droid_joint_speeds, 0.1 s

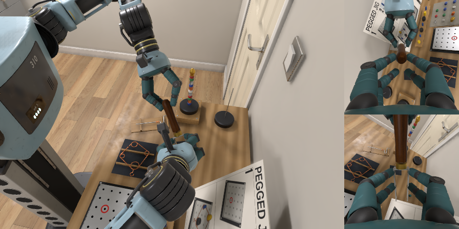R joints 49 54 -42 109 -78 66 -156, 486 -98 225, 15 78 -61, 92 11 37, 24, tips 18 -21 130, 19 20 130, -19 20 130, -19 -20 130. L joints 110 47 -96 124 -89 47 -104, 449 -5 291, 35 -62 -70, -91 -5 -41, 18, tips 19 17 131, 19 -18 131, -19 -13 130, -19 15 130. Torso joints 704. Base. Camera 457 -400 699, 1 65 -76, 100 0 1

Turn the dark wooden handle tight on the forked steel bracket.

[0.00, 0.00, 0.00, 0.00, 0.00, 0.00, 0.00, 0.91, 0.000, 0.000, 0.000, 0.000, 0.000, 0.000, 0.000, 0.000, 0.000, 0.000, 0.000, 0.000, -0.06, -0.07, 0.11, -0.15, 0.07, 0.08, -2.12, 0.98, 0.005, -0.026, -0.002, 0.000, 0.046, -0.009, 0.000, 0.035, -0.012, 0.000, -0.032, -0.013, 0.000, 0.000, 0.000, 0.00]
